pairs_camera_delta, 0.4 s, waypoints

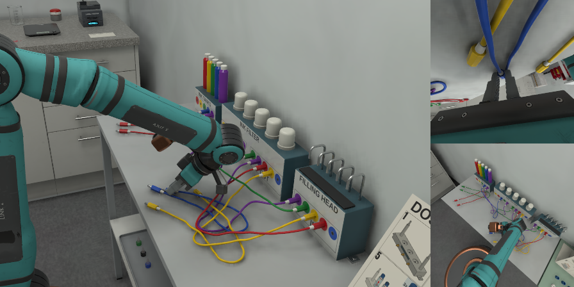R -117 123 1250, -65 54 53, -34 42 -84, 13. Camera 710, 2 -89 -46

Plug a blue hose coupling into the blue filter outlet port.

position x=+6 y=-21 z=-11 rotation rx=-0.1 ry=+3.2 rz=+1.3 grip=-13
